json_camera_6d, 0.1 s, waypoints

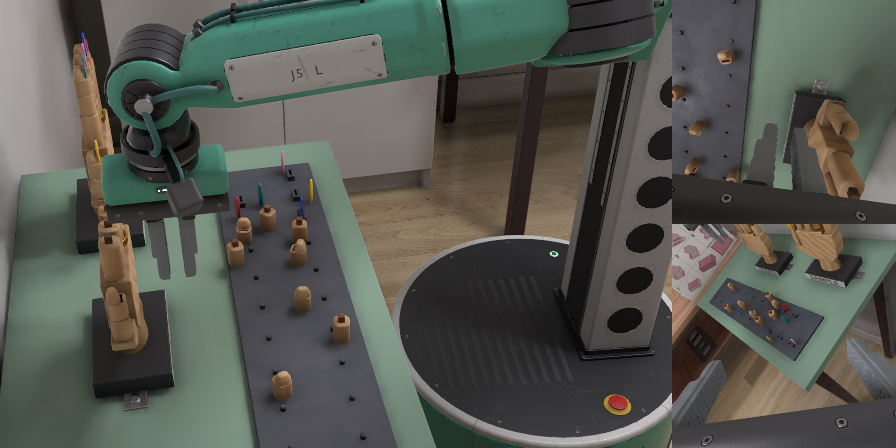R -63 -396 1351, -23 93 -29, -80 -1 61, 110. L -156 38 954, 0 79 62, -98 11 -14, 14. Base. Camera 787, 0 -79 -62
{"right": {"position": [-0.063, -0.396, 1.351], "rotation": [-0.558, -0.369, -0.743, -0.796, -0.015, 0.605], "gripper": 0.110}, "left": {"position": [-0.156, 0.038, 0.954], "rotation": [0.180, 0.608, -0.773, -0.984, 0.109, -0.142], "gripper": 0.014}, "base": [0.000, 0.000, 0.000]}

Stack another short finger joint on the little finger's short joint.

{"right": {"position": [-0.063, -0.395, 1.351], "rotation": [-0.560, -0.367, -0.743, -0.795, -0.016, 0.606], "gripper": 0.110}, "left": {"position": [-0.129, 0.039, 0.967], "rotation": [0.200, 0.606, -0.770, -0.980, 0.128, -0.154], "gripper": 0.014}, "base": [0.000, 0.001, 0.000]}
